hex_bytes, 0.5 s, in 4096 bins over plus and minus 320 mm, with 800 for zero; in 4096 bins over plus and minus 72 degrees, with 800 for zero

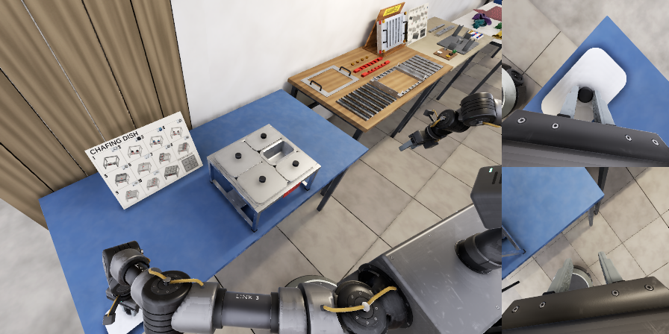R 724 685 691, -8 95 29, 97 0 26, 48. L -343 945 113, -11 95 -29, -94 0 35, 27. Base. Camera 987, 5 78 62, 100 -7 0

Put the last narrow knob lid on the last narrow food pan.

80080080080080080090A83C802745800800800E06800800800
